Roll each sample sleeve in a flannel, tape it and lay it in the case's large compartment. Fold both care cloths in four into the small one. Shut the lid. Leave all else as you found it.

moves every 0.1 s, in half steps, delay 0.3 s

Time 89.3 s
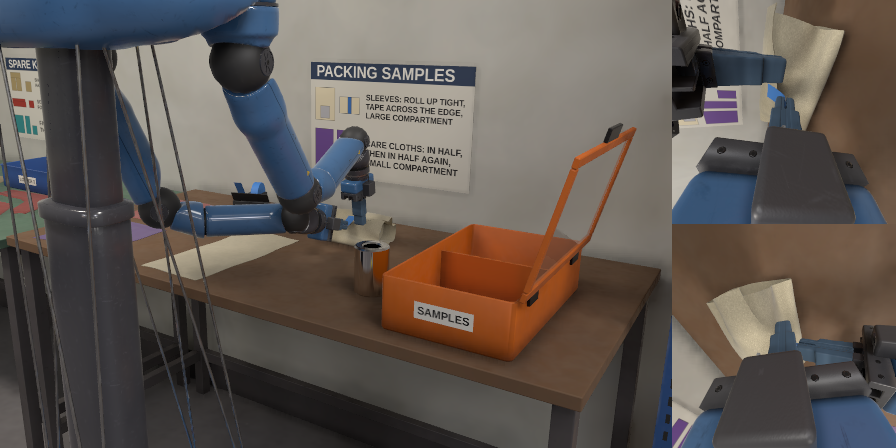C515 R520623696508599513445515418000e483583618 L509625699553530580484596475002e401597634

R565480452507476488500
R563482452507474486500
R549486461507474486500
R532490472507474486510
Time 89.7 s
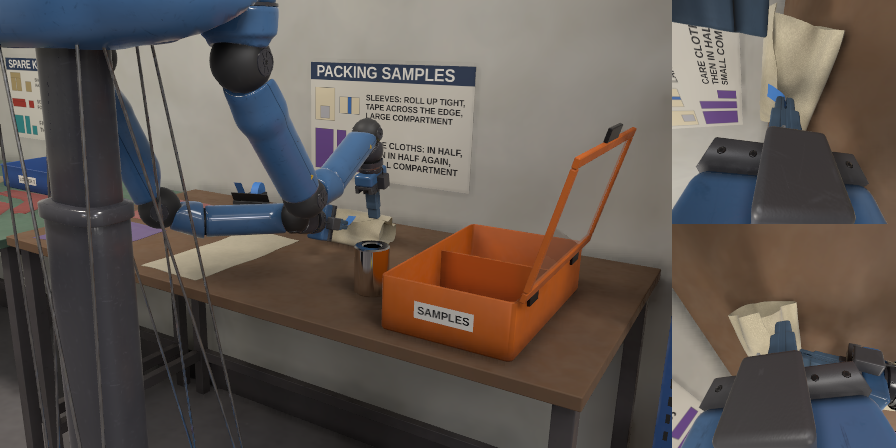C515 R531616688511598516453520414000e487585613 L509625699553530580484596475002e401597634

R515496483503474482507
R505498490501474480509
R496498494499472478500
R496498494499472478510
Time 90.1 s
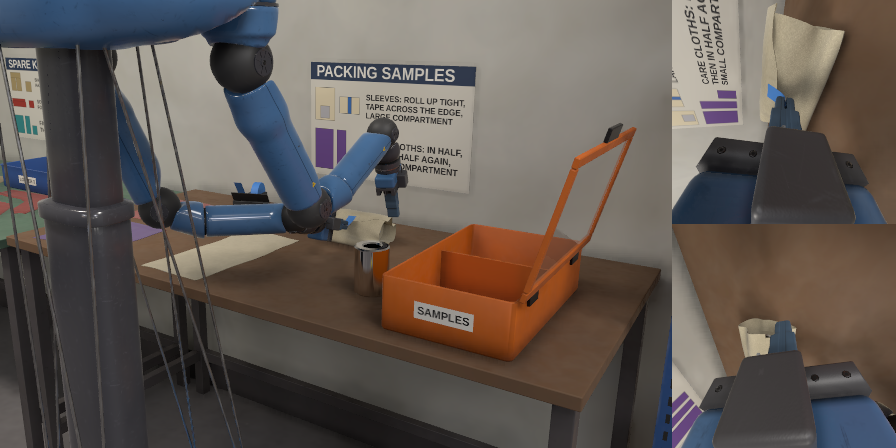C515 R542613679517595525474529408000e488589606 L509625699553530580484596475002e401597634

R496498494501474478500
R496498494501474478504
R498498494499474478500
R496498494499474478505 L500496500
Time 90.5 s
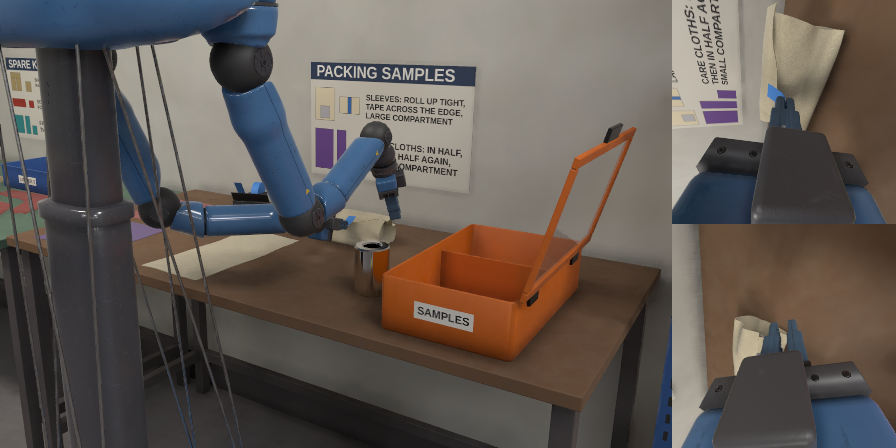C515 R542613677526592530499531405013e484592601 L509625699553530580484596475002e401597634

R496500494501472478500 L500486500498500502500
R496498494501472478504 L498476500496500502500
R496498494499474478500 L498468498496500504500
R494498494499474478505 L498464500494500504500
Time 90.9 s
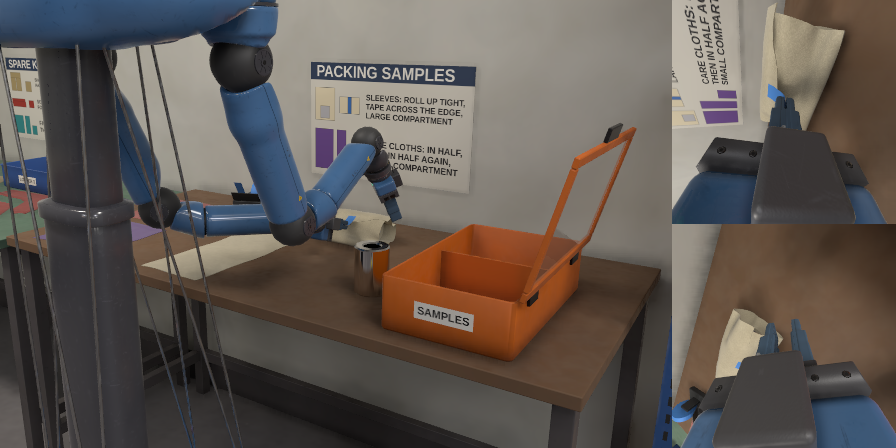C515 R542612676535586536524529407022e480595595 L509624699553530580484596475002e401597634

R494498494501474478500 L502460504492500505500
R494498494501474478504 L503458508490500507500
R495500492499472478500 L507454510487500509500
R495500492499472478504 L511454513485500509500
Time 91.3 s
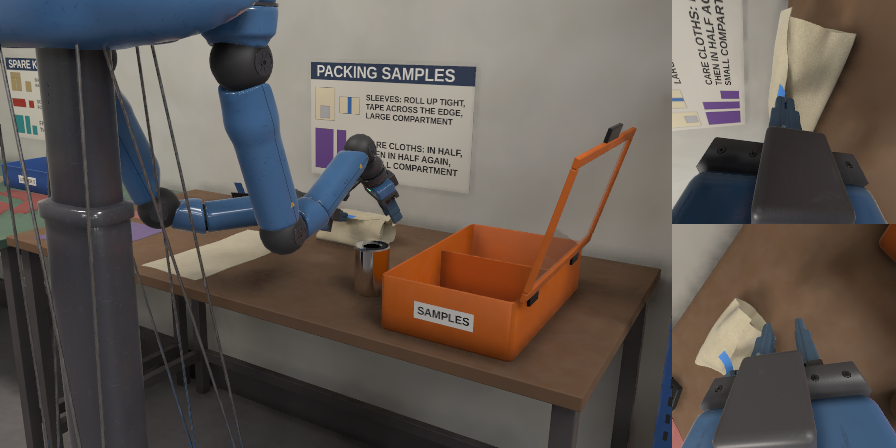C515 R541612674540580544547523415031e475598589 L508618699552534578481594472002e400597634

R493500492501474478500 L513458517485500509500
R492498494501474478505 L513464521487500509500
R493500492501474478500 L515468523487500509500
R493500492501474480500 L516472525487500509500
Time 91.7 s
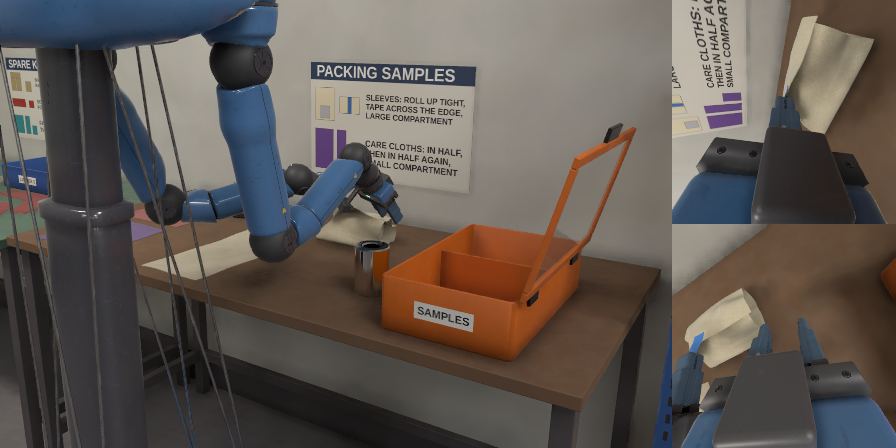C515 R540612673543573554567514427039e471600582 L510608701550545575475590463002e405595636

R496500496501484488500 L518474529488500507500
R500500500500496496500 L520476531488500507500
R500500500 L520482531488500507500
L520486531490500507500
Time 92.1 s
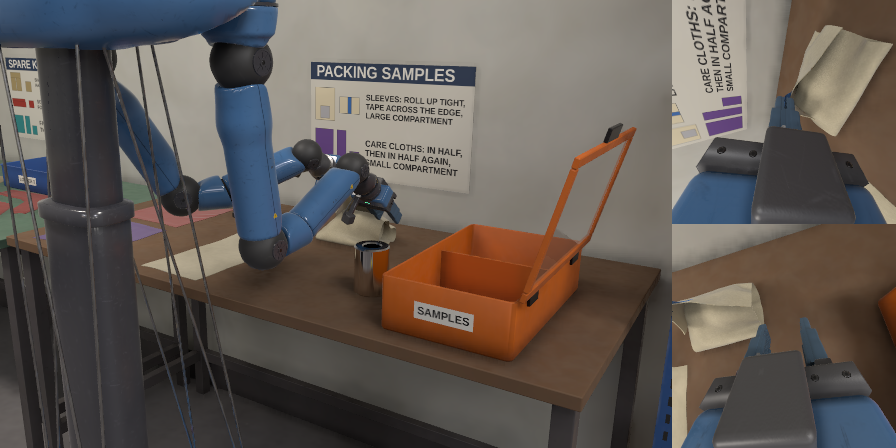C515 R538612671543565563582502443044e466602575 L514601706546555570469584454002e413590641

L520488531490500507500
L520492529490500507500
L518496529492500505500
L516496527492500505500
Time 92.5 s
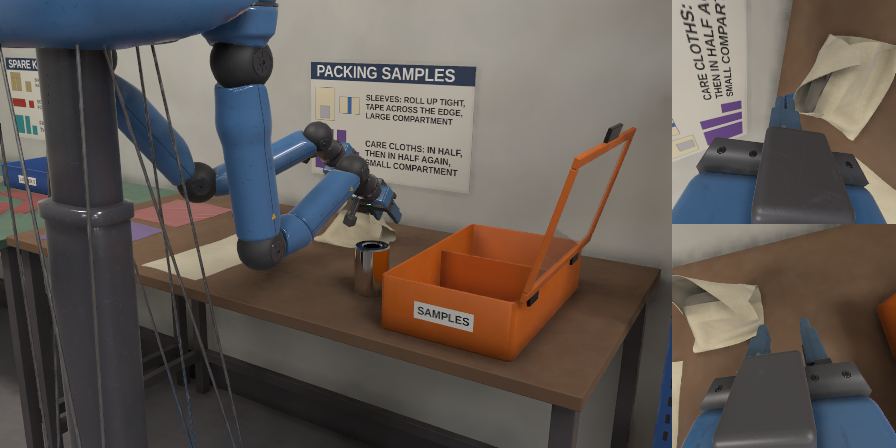C515 R538612671543564564583500444044e466602575 L518597713543563564465577447002e422583647

L511498517
hold
hold
L498498498
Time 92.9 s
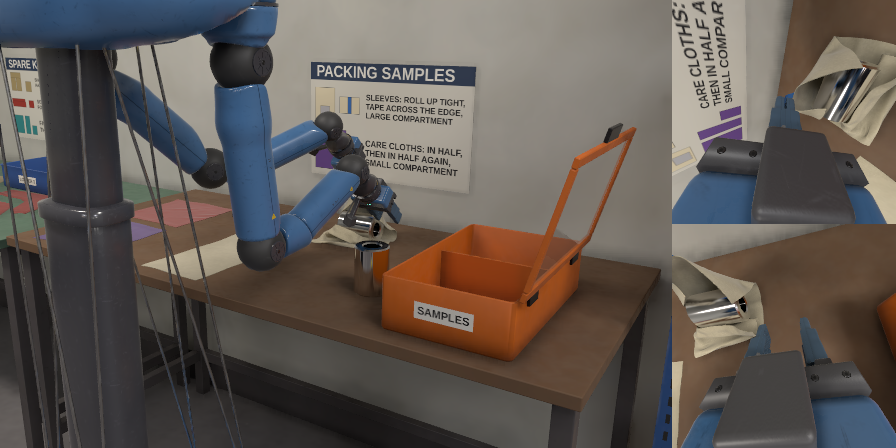C515 R538612671543564564583500444044e466602575 L522596720540570560461571442002e429576653

hold
hold
hold
R486502501503508508500
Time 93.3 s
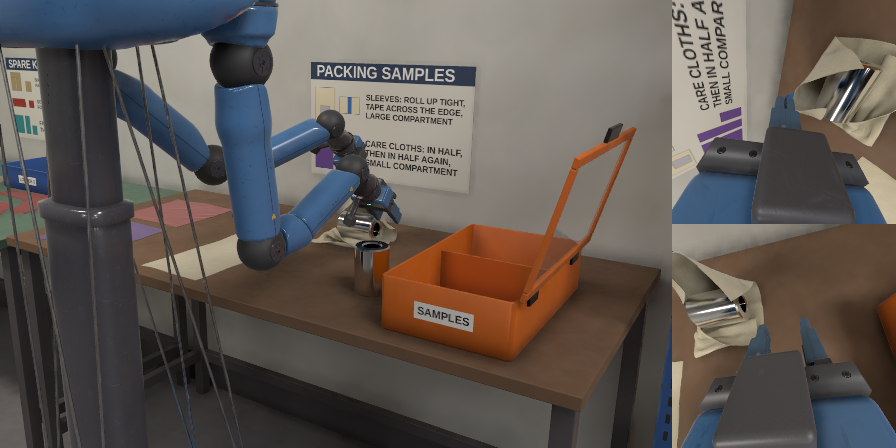C515 R538612671543564564583500444044e466602575 L523596720539570559461571441002e429575654

R474504502509518517500
R470506504511522521500
R470506506513522521500
R472506506513522521500
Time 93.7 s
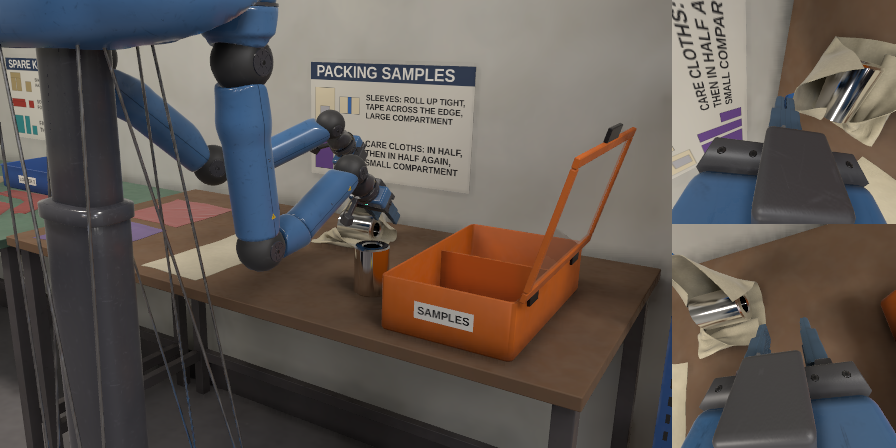C515 R536612671543565563580505441044e466602575 L523596720539570559461571441002e429575654

R474508506511522521500
R473508508511522521500
R473508510511522521500
R473510510511522519500
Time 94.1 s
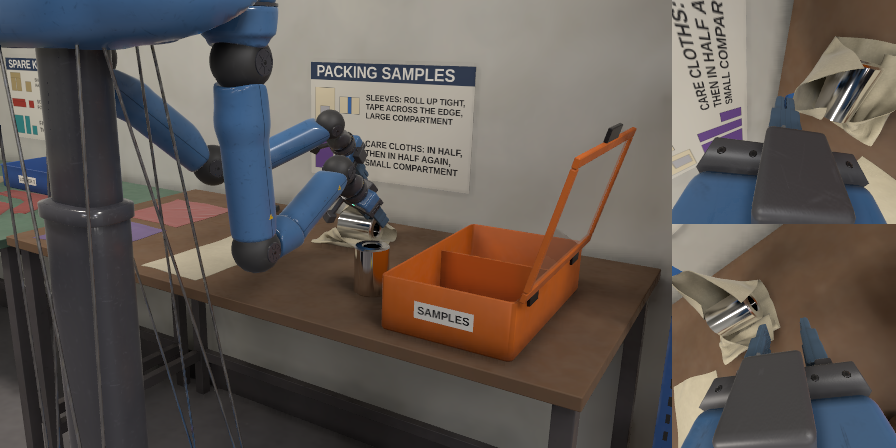C515 R529614672543566562567523429044e464602573 L523596720539570559461571441002e429575654

R473510512511520519500
R475508512511520521500
R477508513511522521500
R475510514511522521500
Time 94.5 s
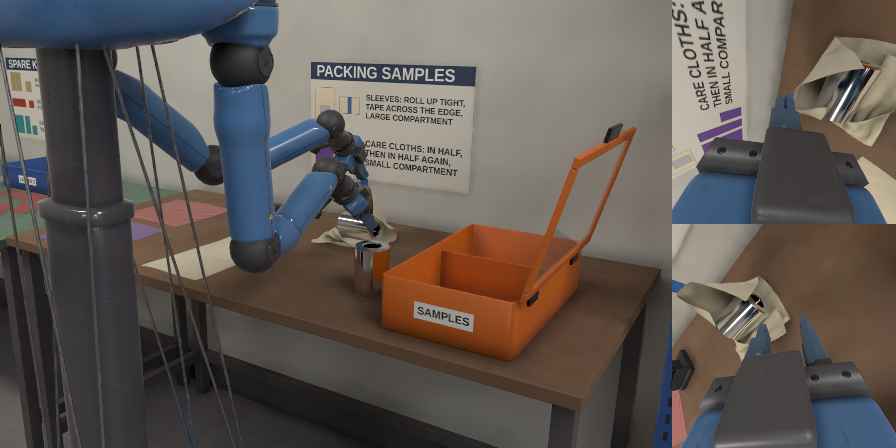C515 R524616675543567560549538422044e463602573 L523596720539570559461571441002e429575654

R475510514511522521497
R477510515511520521497
R477510517511520519500
R479510519511520519496
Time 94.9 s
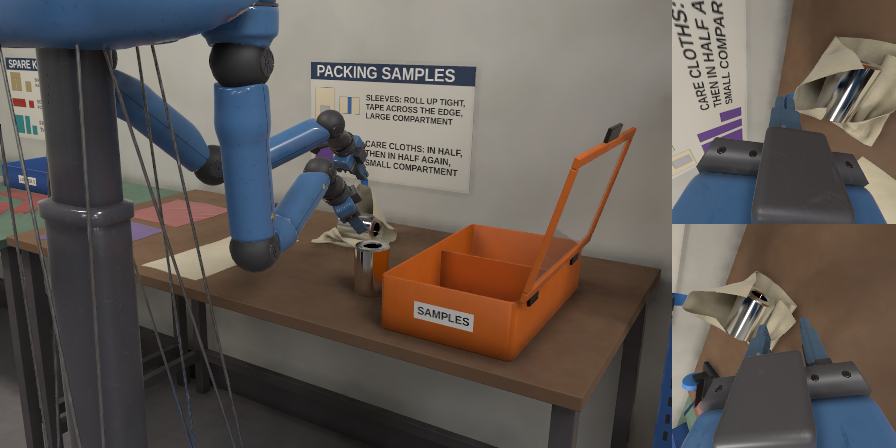C515 R518618678542569558528551419044e463602574 L523596720539570559461571441002e429575654

R479512521511520519500
R481514521511522519500
R481514523511522519497
R482512525511520519500
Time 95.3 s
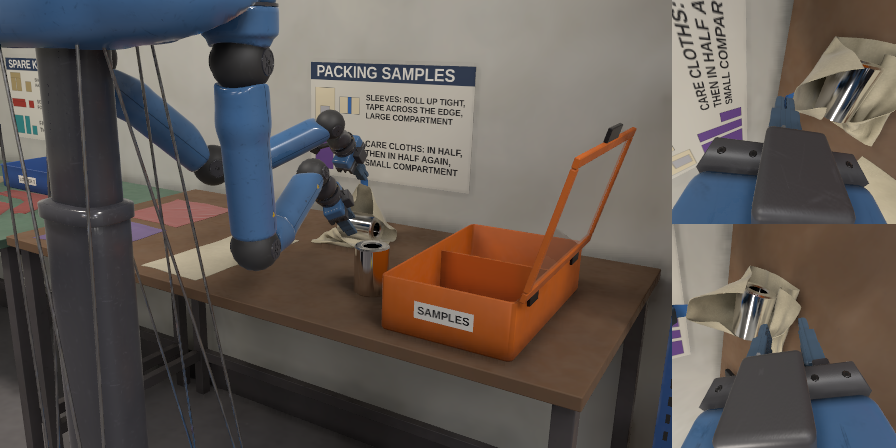C515 R513621682541571558507561421040e463602576 L523596720539570559461571441002e429575654

R482514527511520521500
R482516527511520521500
R484514529511520519496
R484514529511520519500
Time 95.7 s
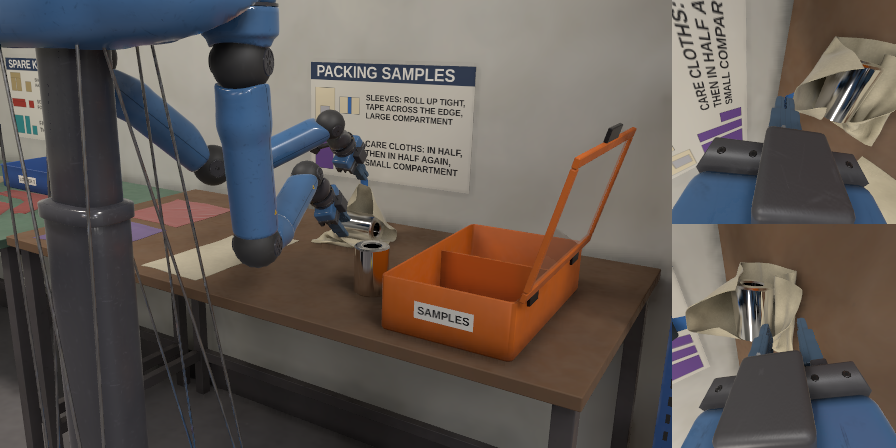C515 R509624687540572557485566427037e463601579 L523596720539570559461571441002e429575654

R484516527511518519500
R491510517507512510500
hold
R500498500
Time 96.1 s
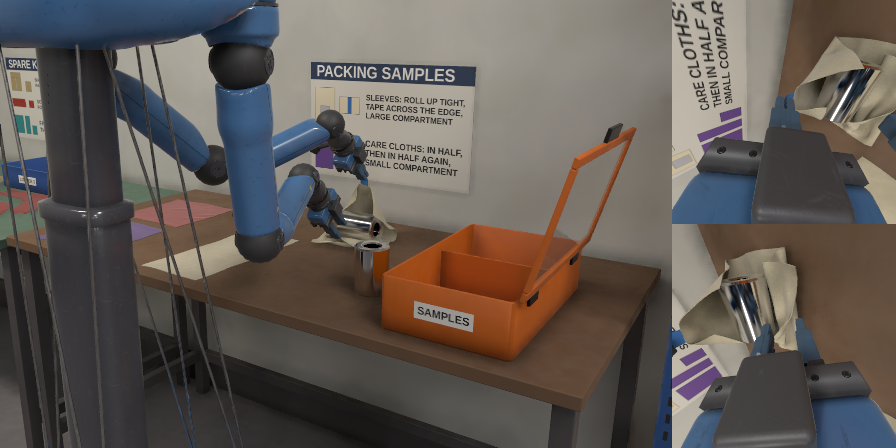C515 R506628694538573557464568437033e464600584 L523596720539570559461571441002e429575654

hold
R500500500
R506508506
R509514513
R511516515
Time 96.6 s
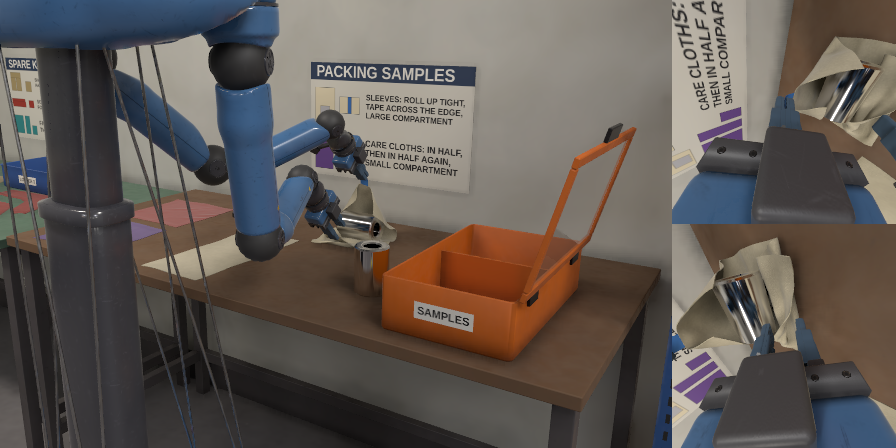C515 R505628695538573557459568439033e464600585 L523596720539570559461571441002e429575654

R509514513
R505512508
R504508506500500500493
R504504504
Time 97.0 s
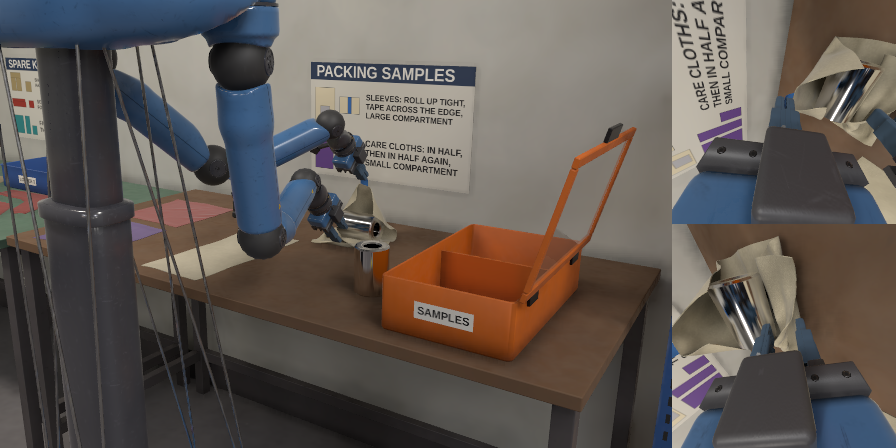C515 R507632698538573557459568439033e465600587 L523596720539570559461571441002e429575654

R502502502500500500487
R502502502
R502502502500500500490
R502504502
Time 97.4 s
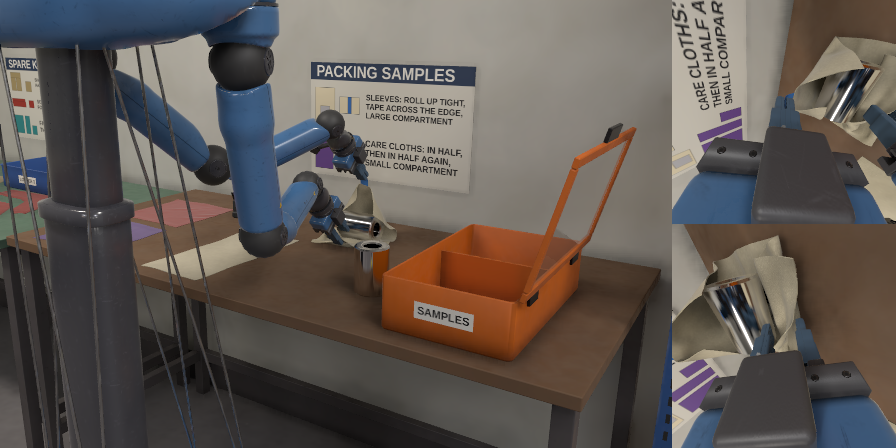C515 R508633699538573557459568439031e466599589 L523596720539570559461571441002e429575654

R502504502500500500495
R502502502
R500502502
hold
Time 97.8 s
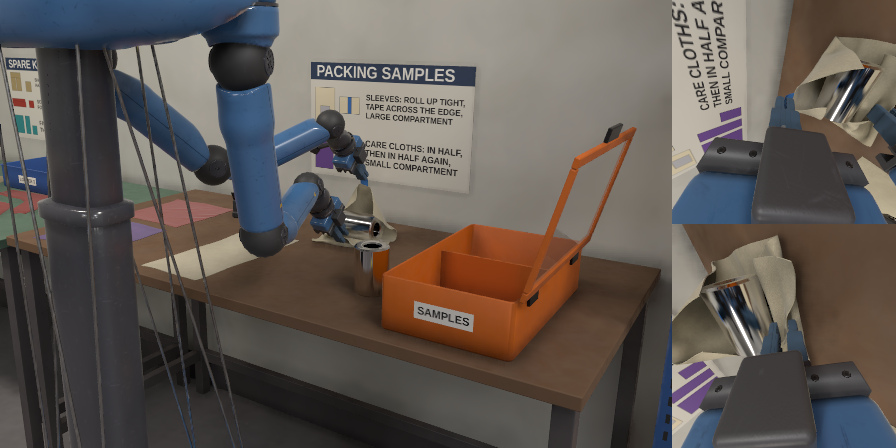C515 R508634700538573557459568439008e466599589 L523596720539570559461571441002e429575654

R500500500
R500500500500500500495
hold
hold
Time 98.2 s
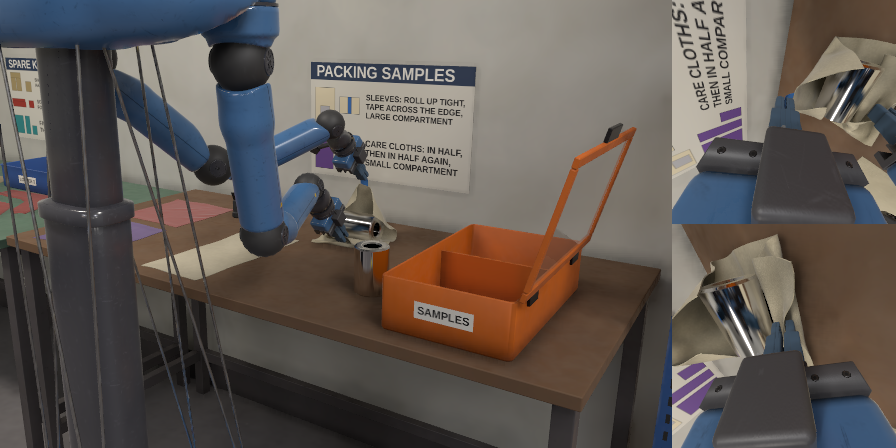C515 R508635700538573557459568439007e466599590 L523596720539570559461571441002e429575654

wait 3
R495488490
R491478477
R490476473
R488476475
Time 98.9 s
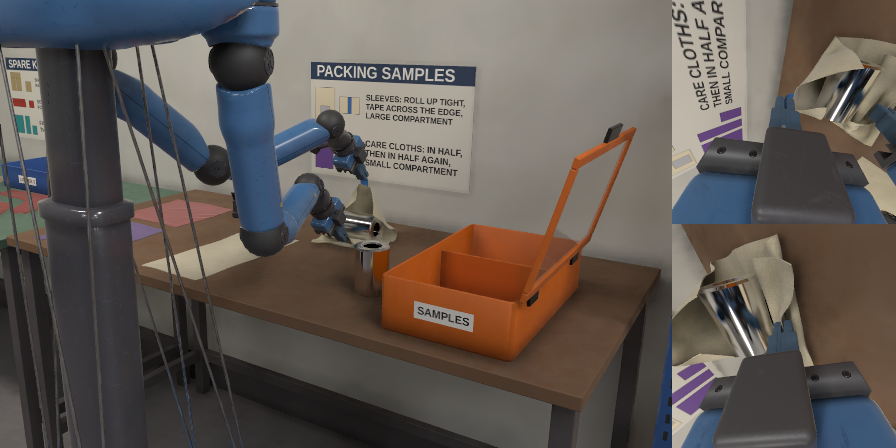C515 R508635700538573557459568439002e466599590 L523596720539570559461571441002e429575654

R488478475
R490478475
R490480473
R490478473
